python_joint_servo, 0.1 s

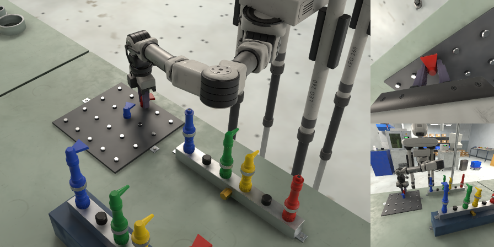R joints -24 103 92 129 81 81 -84, 522 -241 16, 1 1 -100, 36 93 1, 24. Torso joints 593. Base. Camera 1262 645 966, -54 -51 -67, -69 73 0
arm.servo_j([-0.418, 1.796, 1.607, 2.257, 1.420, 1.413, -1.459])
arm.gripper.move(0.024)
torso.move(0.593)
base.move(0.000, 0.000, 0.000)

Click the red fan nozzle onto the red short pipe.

arm.servo_j([-0.421, 1.804, 1.591, 2.256, 1.404, 1.421, -1.456])
arm.gripper.move(0.000)
